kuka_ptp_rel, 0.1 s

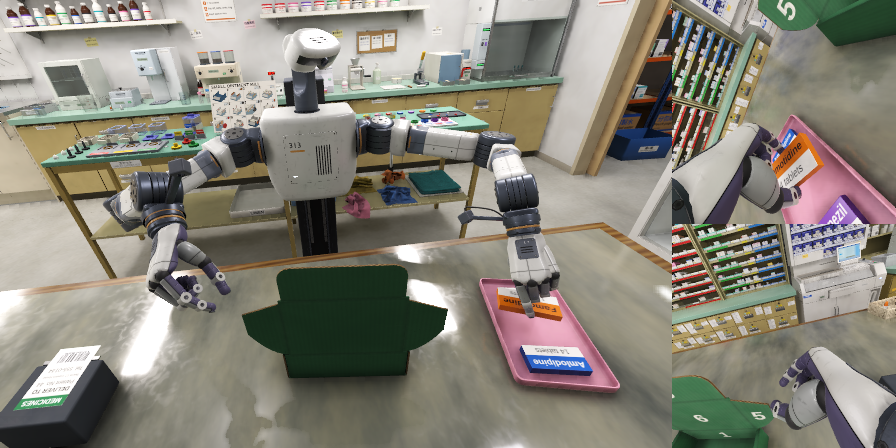R joints 71 49 -51 100 60 -61 84, 673 -182 225, 29 69 -67, 92 -38 0, 11, tips 15 28 124, 15 65 125, 6 44 75, -10 40 66, -21 39 59. L joints 80 65 -78 92 66 -57 0, 640 402 81, 15 31 -94, -90 43 0, 32, tips 15 -15 124, 15 -78 125, 6 -45 63, -10 -42 56, -22 -42 51. Torso joints 574. Base. Camera 1041 -15 569, -84 7 -53, 12 99 -5

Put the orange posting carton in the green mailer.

R: GRIP(11.2)
L: PTP_REL {A1 -0.01, A2 -0.37, A3 0.38, A4 -0.07, A5 2.62, A6 0.43, A7 -4.34}
L: GRIP(16.5)
